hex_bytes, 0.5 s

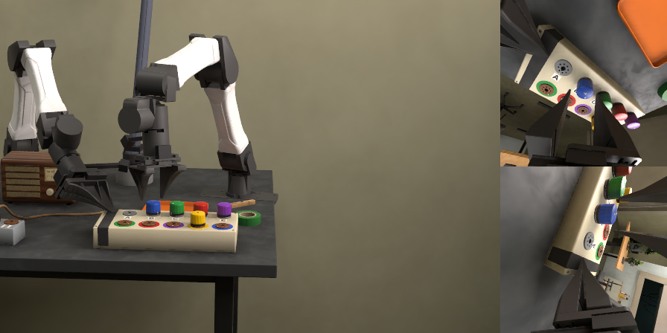R -292 559 1759, 52 56 -65, 48 -82 -32, 0. L -203 522 1754, 7 99 -15, 88 1 47, 44. Camera 618, 1 25 97, 100 -2 0

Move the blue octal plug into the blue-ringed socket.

800800800800800800FFF8128188F98007FE7EC6BD
